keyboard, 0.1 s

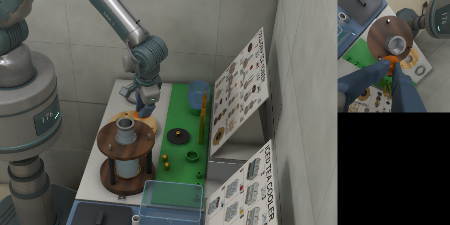R -65 932 1175, -11 96 27, -37 -29 88, 11. Base. Camera 1213, 1 63 78, 100 -2 0

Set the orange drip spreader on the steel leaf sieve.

> a14 f3 x3
